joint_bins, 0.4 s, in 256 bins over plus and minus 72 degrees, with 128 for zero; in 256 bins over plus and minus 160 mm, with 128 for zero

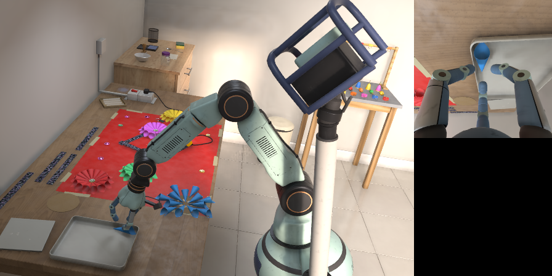R joints -6 24 106 -7 25 -45, 514 47 802, 25 -1 -97, 52 84 12, 35, tips 0 -26 146, 22 12 147, -22 12 146. Torso joints 158. Base. Camera 218 1137 1722, 4 -89 -45, -99 -11 13

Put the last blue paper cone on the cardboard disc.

128 129 126 128 131 128 67 128 128 128 128 128 128 128 128 128 128 128 128 128
